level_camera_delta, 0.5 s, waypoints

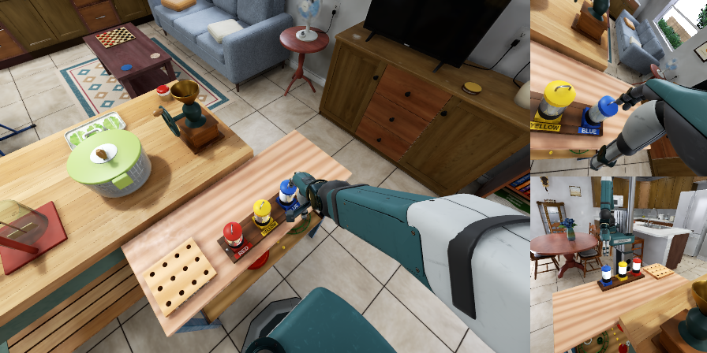R 100 594 306, 0 100 0, -20 0 98, 90, tips 15 -6 125, 24 99 126, 6 99 125. Base. Head 50 57. Camera 805, 0 84 54, 100 0 0

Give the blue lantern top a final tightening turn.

done
